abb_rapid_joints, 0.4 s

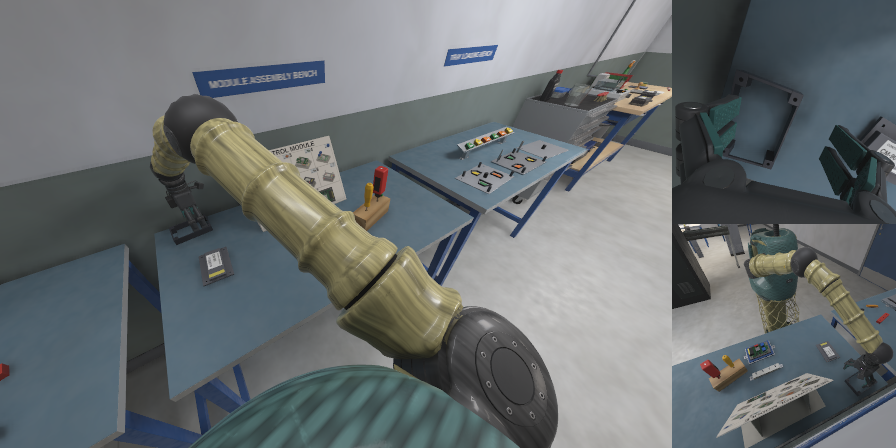R joints 112 -6 3 53 0 -59 97, 988 -117 915, -1 1 -100, -100 2 1, 106. Torso joints 659. Base. Head -43 42. Camera 112 -57 1514, 54 -51 -67, -68 -73 0
MoveAbsJ [111.8,-5.9,2.5,53.0,0.3,-59.2,97.2], vmax, fine, tool0;
g_MoveTo 106.1;
Set_torso [659.0];
Set_base [0.0,0.0,0.0];
Set_head [-43.0,42.1];

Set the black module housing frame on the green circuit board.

MoveAbsJ [107.6,-7.6,1.4,44.3,1.4,-62.8,102.3], vmax, fine, tool0;
Set_head [-42.9,42.0];
